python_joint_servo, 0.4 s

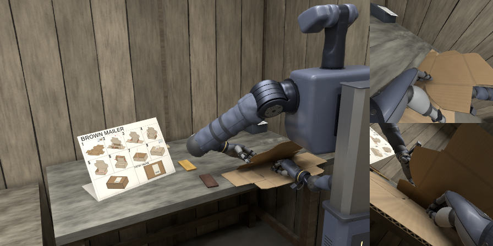R joints -24 -2 -21 90 0 27 -10, 409 -10 807, 80 26 -54, 51 18 84, 0, tips 15 54 120, 22 58 127, 4 55 127, -13 51 121, -28 49 110. L joints 37 41 -59 77 122 -68 -15, 419 108 884, -73 -53 -44, -64 75 16, 96, tips 15 12 123, 21 -94 127, 4 -105 125, -13 -109 121, -28 -104 102. Torso joints 768. Base. Camera -893 744 1522, 93 -22 -30, -24 -97 -4
right.servo_j([-0.425, -0.029, -0.374, 1.565, -0.006, 0.466, -0.179])
right.gripper.move(0.000)
right.move_thumb(0.015, 0.054, 0.120)
right.move_index(0.022, 0.058, 0.127)
right.move_middle(0.004, 0.055, 0.127)
right.move_ring(-0.013, 0.051, 0.121)
right.move_little(-0.028, 0.049, 0.110)
left.servo_j([0.651, 0.717, -1.035, 1.345, 2.130, -1.178, -0.270])
left.gripper.move(0.096)
left.move_thumb(0.015, 0.012, 0.123)
left.move_index(0.021, -0.094, 0.127)
left.move_middle(0.004, -0.105, 0.125)
left.move_ring(-0.013, -0.109, 0.121)
left.move_little(-0.028, -0.104, 0.102)
torso.move(0.768)
base.move(0.000, 0.000, 0.000)

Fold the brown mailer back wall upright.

right.servo_j([-0.408, -0.027, -0.372, 1.529, 0.000, 0.460, -0.170])
right.gripper.move(0.001)
right.move_thumb(0.016, 0.049, 0.122)
right.move_index(0.020, 0.048, 0.123)
right.move_middle(0.004, 0.047, 0.124)
right.move_ring(-0.013, 0.050, 0.121)
left.servo_j([0.658, 0.740, -1.070, 1.436, 2.021, -1.112, -0.239])
left.move_index(0.021, -0.106, 0.124)
left.move_ring(-0.013, -0.105, 0.123)
left.move_little(-0.029, -0.105, 0.102)
torso.move(0.767)
